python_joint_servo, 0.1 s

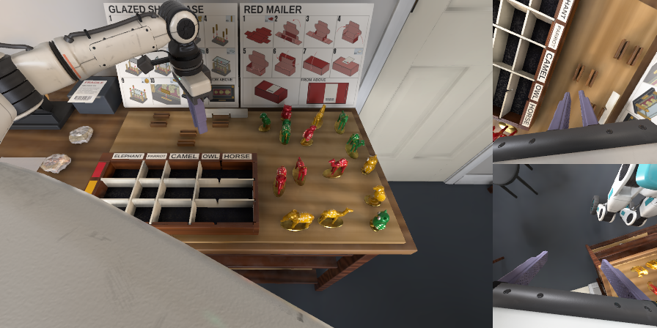R joints 99 83 -75 121 -76 110 -139, 332 -378 245, 0 0 -100, 0 100 0, 128. L joints 68 57 -67 87 79 -94 -4, 497 365 76, -1 -1 -100, 52 85 -1, 20. Torso joints 338. Base. Head 27 53. Camera 136 34 519, 54 28 -80, 46 -89 0
right.servo_j([1.734, 1.445, -1.308, 2.109, -1.326, 1.921, -2.431])
right.gripper.move(0.128)
left.servo_j([1.189, 0.987, -1.173, 1.522, 1.372, -1.638, -0.062])
left.gripper.move(0.020)
torso.move(0.338)
base.move(0.000, 0.000, 0.000)
head.move(0.478, 0.919)

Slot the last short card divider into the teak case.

right.servo_j([1.733, 1.445, -1.308, 2.109, -1.326, 1.920, -2.431])
left.servo_j([1.251, 0.845, -1.192, 1.265, 1.327, -1.630, -0.465])
